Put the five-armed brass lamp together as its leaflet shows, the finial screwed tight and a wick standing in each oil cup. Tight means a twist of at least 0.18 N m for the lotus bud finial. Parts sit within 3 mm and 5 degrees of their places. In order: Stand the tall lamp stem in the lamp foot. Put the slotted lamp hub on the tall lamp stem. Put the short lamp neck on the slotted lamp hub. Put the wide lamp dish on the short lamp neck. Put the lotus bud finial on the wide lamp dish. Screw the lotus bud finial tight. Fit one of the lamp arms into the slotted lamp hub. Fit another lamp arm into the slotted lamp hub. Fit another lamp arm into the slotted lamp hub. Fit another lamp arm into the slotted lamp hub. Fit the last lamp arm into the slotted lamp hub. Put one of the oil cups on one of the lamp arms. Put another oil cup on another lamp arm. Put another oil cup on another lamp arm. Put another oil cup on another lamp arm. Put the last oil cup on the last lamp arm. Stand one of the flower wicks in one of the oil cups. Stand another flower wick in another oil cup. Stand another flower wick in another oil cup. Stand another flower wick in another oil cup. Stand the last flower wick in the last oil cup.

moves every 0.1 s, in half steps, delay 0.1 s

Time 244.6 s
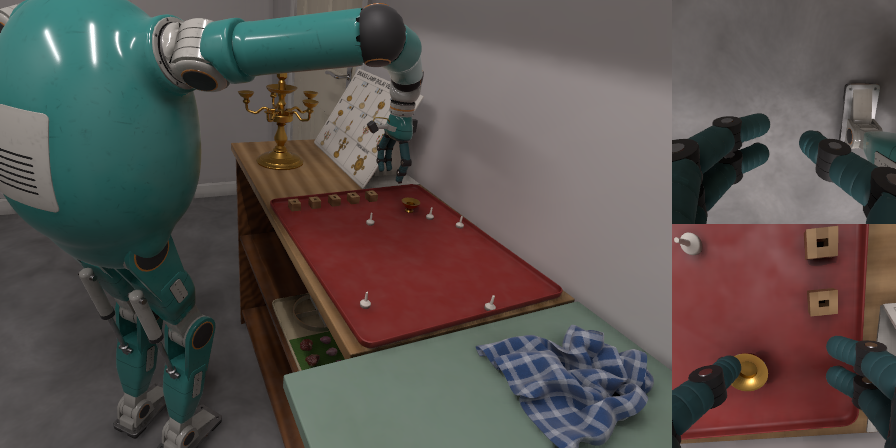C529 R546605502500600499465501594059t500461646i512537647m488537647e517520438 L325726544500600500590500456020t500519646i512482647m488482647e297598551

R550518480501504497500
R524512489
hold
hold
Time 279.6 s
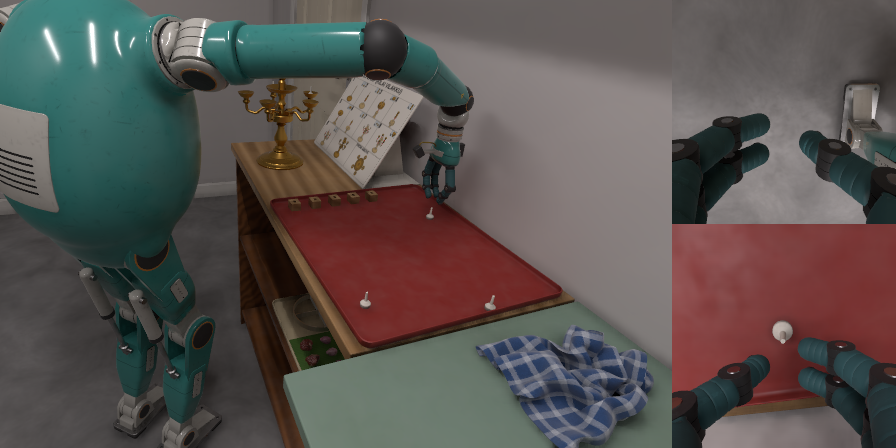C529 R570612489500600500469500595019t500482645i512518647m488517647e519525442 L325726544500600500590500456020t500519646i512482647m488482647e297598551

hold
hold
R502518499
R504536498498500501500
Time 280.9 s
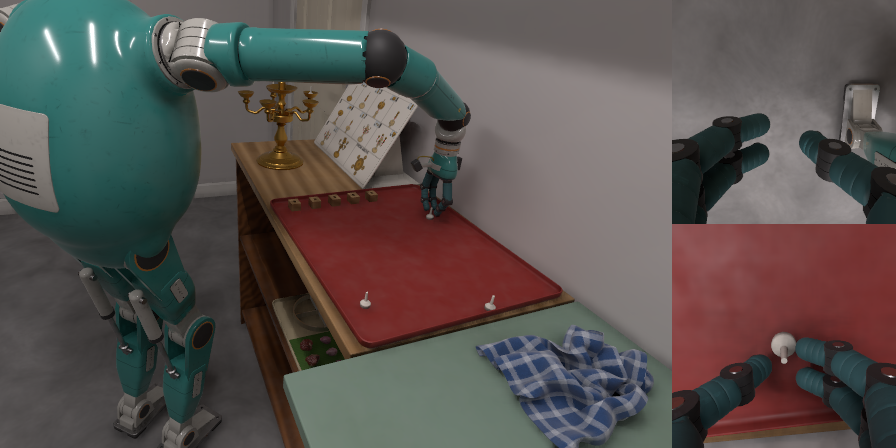C529 R570620489500600500468500595014t500484645i512515647m488515647e520529444 L325726544500600500590500456020t500519646i512482647m488482647e297598551

Rt500504500i500495500m500495500
Rt500504500i500495500m500495500
Rt500504500i500495500m500495500
Rt500504500i500495500m500495500
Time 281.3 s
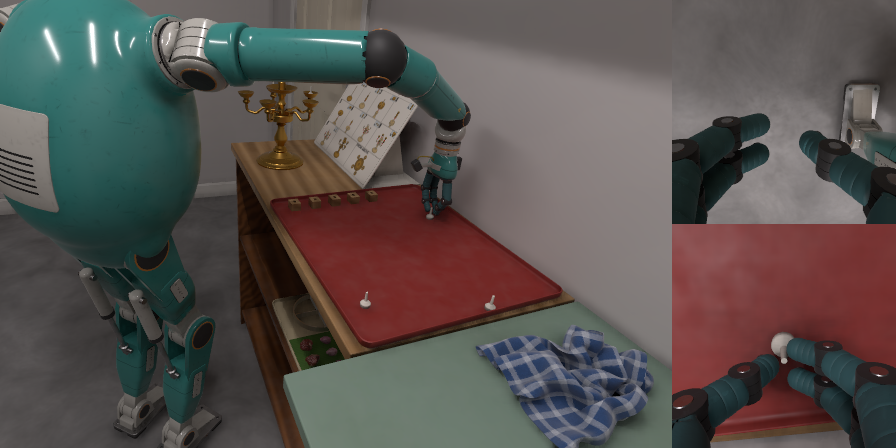C529 R570620489500600500468500595004t500489645i512509647m488509647e520529444 L325726544500600500590500456020t500519646i512482647m488482647e297598551

R500498500t500504500i500496500
R500486500t500501500i500498499m500499500
R500474500t500503499i500496498m500498499
R500468500t500506497i500494497m500496498
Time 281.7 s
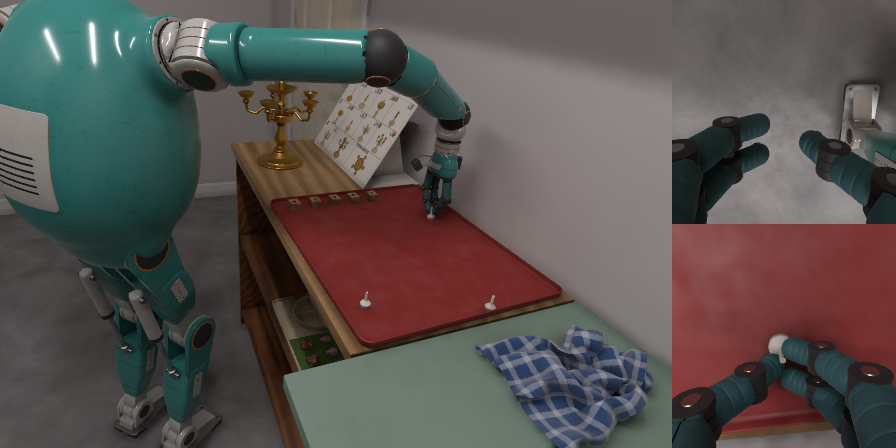C529 R570619489500600500468500595000t500491646i512507648m488505647e520528444 L325726544500600500590500456020t500519646i512482647m488482647e297598551

R500472500t500507496i500493496m500495497
R500484500
R500494500t500507497i500492497m500496498
hold
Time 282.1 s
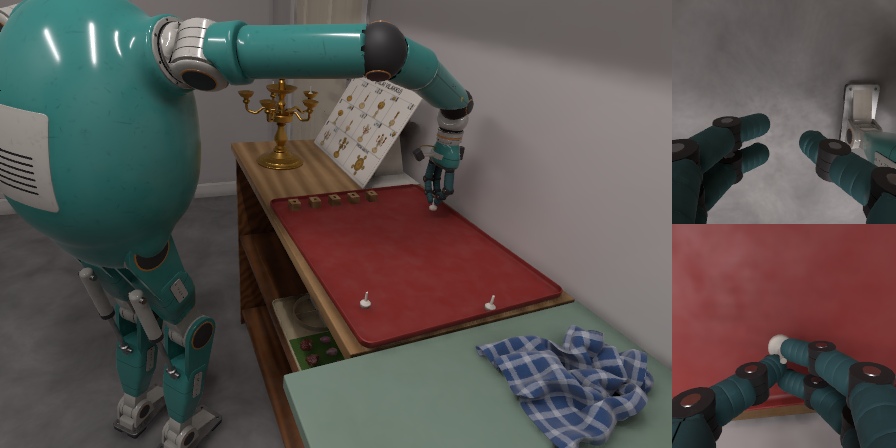C529 R570614489500600500469500595000t500493644i512506646m488502645e519526443 L325726544500600500590500456020t500519646i512482647m488482647e297598551

hold
R483490510
R461478520500498500500
R436464533503496501500
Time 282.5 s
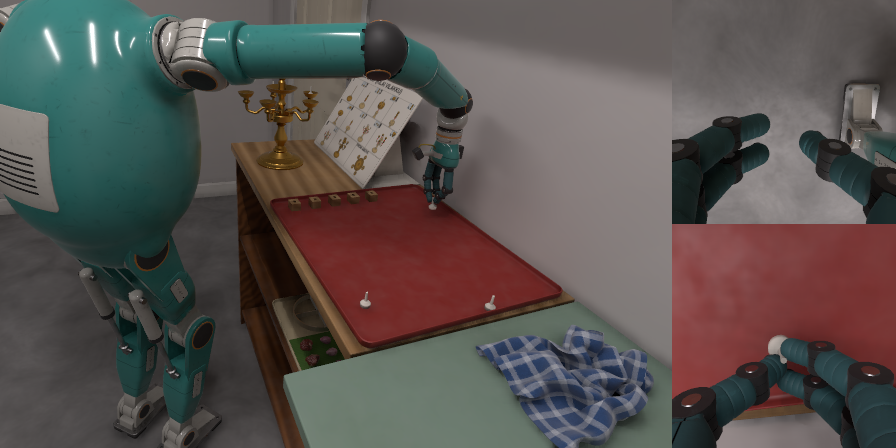C529 R569613490500600500469500595000t500493644i512506647m488502645e519525442 L325726544500600500590500456020t500519646i512482647m488482647e297598551

R415454544503496501500
R404448549501494502500
R402446550502494504500
R403446552502496504500
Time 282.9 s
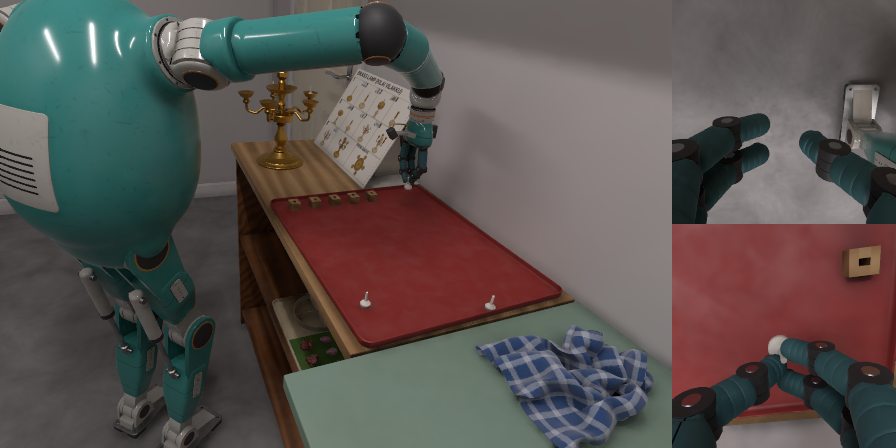C529 R551603499500600501465499594000t500493644i512506647m488502645e517518437 L325726544500600500590500456020t500519646i512482647m488482647e297598551

R402446550502496504500
R402448550502494504500
R402446550502494504500
R400446551501496506500
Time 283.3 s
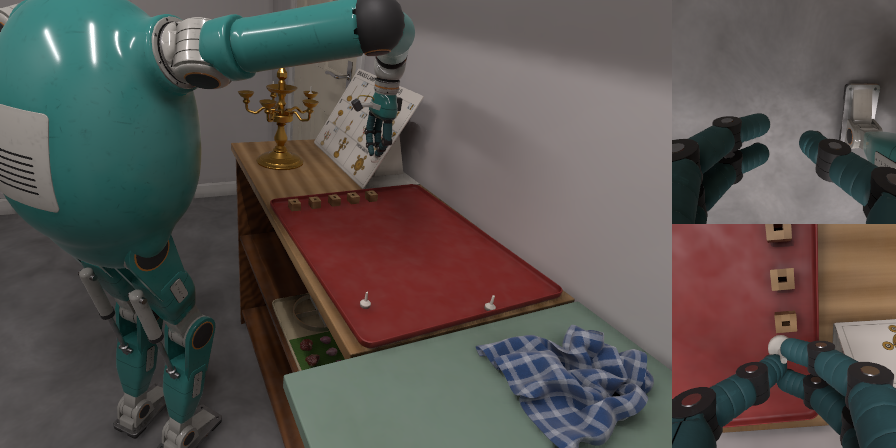C529 R530591510499600503462497592000t500493644i512506647m488502645e516515437 L325726544500600500590500456020t500519646i512482647m488482647e297598551

R400446551501496506500e509496535
R402448550502494504500
R400446551502494504500
R402448550502496504500
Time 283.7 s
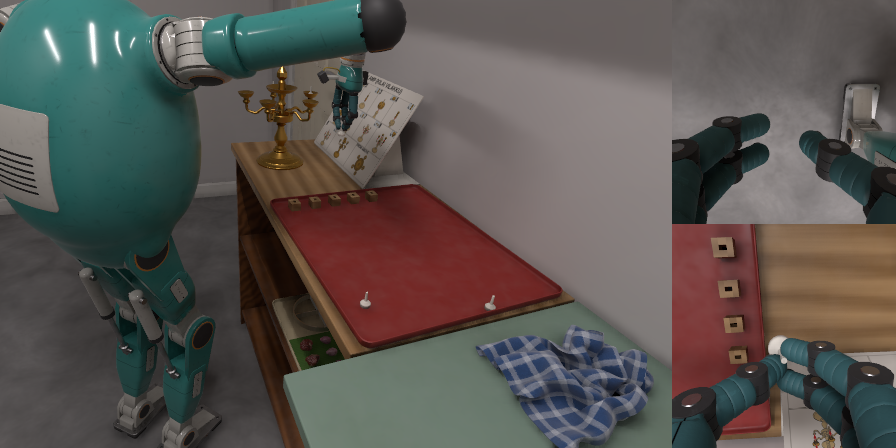C529 R508578521497600504458495591000t500493644i512506647m488502645e517515445 L325726544500600500590500456020t500519646i512482647m488482647e297598551

R403446552502496504500
R402448555502494504500
R401452557502494504500e495492596
R400460562502494504500e485488605
